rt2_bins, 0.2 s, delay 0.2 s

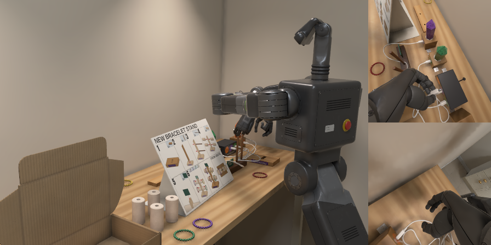R 544 -267 115, 27 25 -93, -74 -56 -36, 32, tips 15 23 124, 24 70 126, 6 70 125, -10 40 66, -22 39 59. L 522 -84 143, 63 -31 -71, 26 -78 57, 6, tips 15 -36 124, 24 -57 126, 7 -56 125, -10 -42 56, -22 -42 51. Base. Camera -883 1184 604, 81 -54 -22, -55 -84 1

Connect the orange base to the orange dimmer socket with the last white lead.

0 128 128 128 128 128 128 170 128 128 128 128 128 128 128 128 128 128 128 128 128 128 128 129 127 91 137 129 131 255 128 128 128 128 128 128 128 128 128 128 128 128 128 128 128 128 128 128
